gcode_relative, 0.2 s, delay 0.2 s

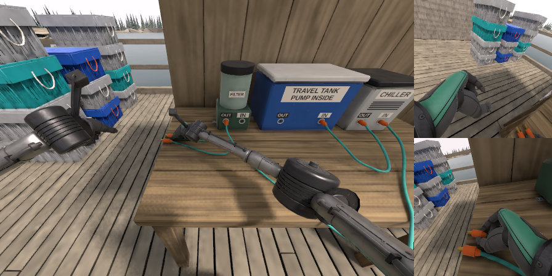R 687 161 13, 16 71 -69, 98 -22 -1, 4, tips 16 34 124, 16 61 125, 6 44 70, -10 40 61, -21 40 56. L 520 317 167, 73 -14 -67, -18 -98 1, 16, tips 15 -25 124, 16 -69 125, 6 -43 74, -10 -41 66, -21 -39 59. Base. Head 0 30. Camera 162 0 422, 78 0 -63, 0 -100 0

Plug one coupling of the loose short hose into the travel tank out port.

T1 G91 G1 X-0.1 Y0.2 Z4.4 A0.0 B0.0 C0.0 S0.0
T1 M100 (middle) 0.1 0.1 -1.8
T1 M100 (ring) 0.1 1.1 -1.5
T1 M100 (little) -0.2 0.6 -1.3
T2 G91 G1 X0.0 Y0.0 Z0.0 A0.0 B0.0 C0.0 S15.9
